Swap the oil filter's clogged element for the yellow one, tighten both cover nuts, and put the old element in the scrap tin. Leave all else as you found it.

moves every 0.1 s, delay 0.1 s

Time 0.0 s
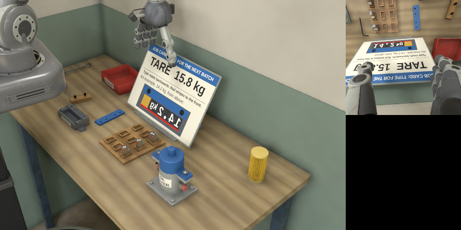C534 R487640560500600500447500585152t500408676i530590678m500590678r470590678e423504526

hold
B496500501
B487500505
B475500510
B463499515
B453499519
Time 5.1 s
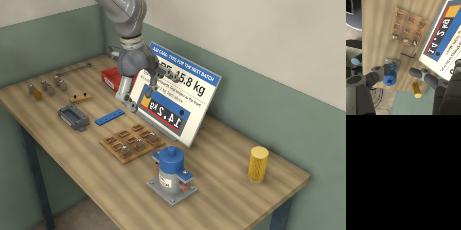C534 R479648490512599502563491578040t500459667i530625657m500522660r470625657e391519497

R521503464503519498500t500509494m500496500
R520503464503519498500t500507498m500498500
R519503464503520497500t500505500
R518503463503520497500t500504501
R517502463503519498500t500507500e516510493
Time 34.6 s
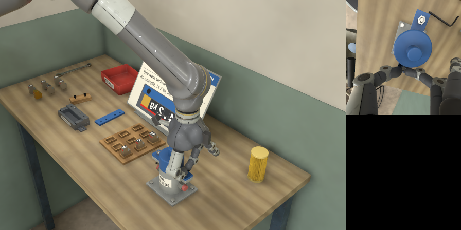C534 R508678449500600500547500588005t500484658i530618663m500513660r470613667e430553474

Ri500492505r500497502
Ri500492505
Ri500492505r500497502
Rt500504497i500495503m500493496r500498501
R500500500500500500500t500502499i500501499m500498499r500500499
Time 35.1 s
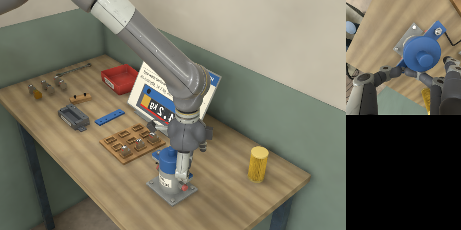C534 R508678449500600500522500598005t500484658i530605671m500513660r470609670e430552472

R500500500500503500500t500499500i500505497m500501500r500502499
R500500500500522500500t500498500i500505497m500502500
R500501499500543500500t500496500m500504500
R500501499500551500500t500497500e499512518
R500500499500553500500t500505500i500517487m500495500r500515488
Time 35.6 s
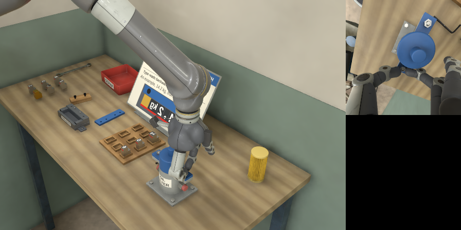C534 R508678449500600500554500584009t500482658i530608670m500515660r470610669e430554475

R499499499500553500500m500495500
R499499499500545500500m500495500
R500501501500507500500t500501499m500498499e499503504
R501501501500467500500t500502497i500498502m500494496r500499500
R501501501500449500500t500503497i500493506m500493496r500495504
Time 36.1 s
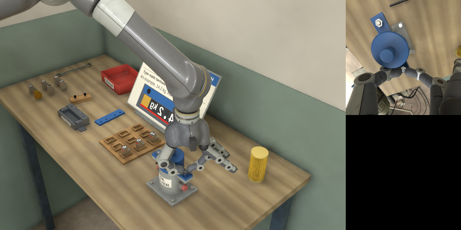C534 R508678448500600500596500527005t500484659i530624657m500513661r470624658e429559482

R500501501500446500500t500505497m500492496r500493506e502489483
R500500501501447500500i500492506m500492496r500492506
R500500501501451500500t500504498m500493497r500495504
R500500500500470500500t500501499i500501499m500498499r500501499
R500500500500494500500t500499500i500505497m500501500r500506495
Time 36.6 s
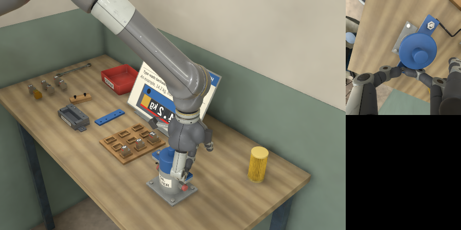C534 R508678449500600500530500595006t500484658i530615665m500513660r470615665e430552472

R500500499500521500500t500497500m500502500r500505496e500506510
R500500499500543500500t500497500m500504500
R500501500500552500500
R500500500500553500500t500505500i500506495m500495500r500504496
R499500499500553500500t500506500m500495500e498513518
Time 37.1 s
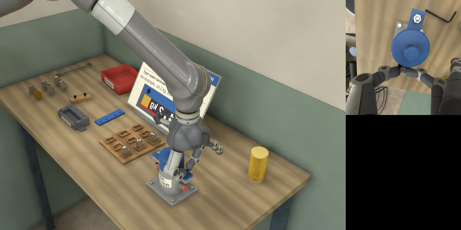C534 R508678449500600500570500572011t500481658i530619662m500516660r470621660e430555477

R499500499500545500500t500506500m500495500
R500500500500507500500t500501499i500501499m500498499
R501501501500467500500t500502498i500498502m500494497r500498502
R501501501500450500500i500495504r500497503e502489485
R500501501500447500500t500503498i500495505m500495497r500495504
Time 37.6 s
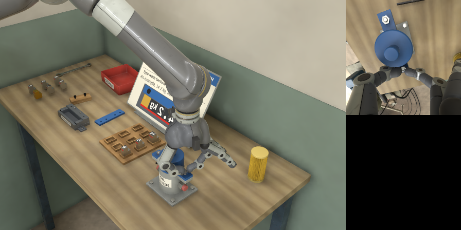C534 R508678448500600500590500544006t500484659i530624658m500513660r470624657e429557480

R500500501500446500500i500494505r500493505
R499500500500450500500i500496504r500495504e501491485
R500500500500470500500t500501499i500500499m500498499r500501499
R500500500500494500500t500499500i500503497m500501500r500505497
R500500500500522500500t500497500i500505496m500502500
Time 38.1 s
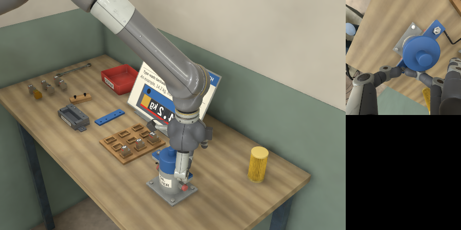C534 R508678449500600500523500597006t500484658i530617664m500513660r470617662e430552472

R500501499500544500500t500496500i500505496m500504500
R500501499500552500500t500498500i500505496r500500499
R500500500500553500500t500506500i500506495m500499500r500502498e499513518
R500499499500553500500t500506500m500499500
R500499500500545500500t500506500m500500501
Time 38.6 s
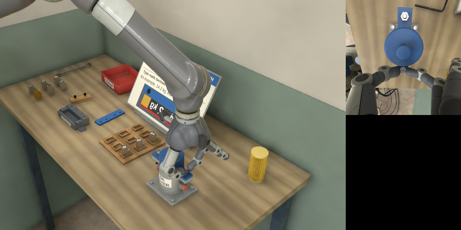C534 R508678448500600500583500555011t500482658i530622660m500516660r470620661e429557479

R500500501500507500500t500501499i500502498m500498499
R501501501500466500500t500502497i500499501m500495497r500501499e501493491
R501501501501449500500i500496503r500498502
R501500501501446500500i500495504r500497503
R500500501500446500500t500504498i500495504m500495498r500496503e501489484
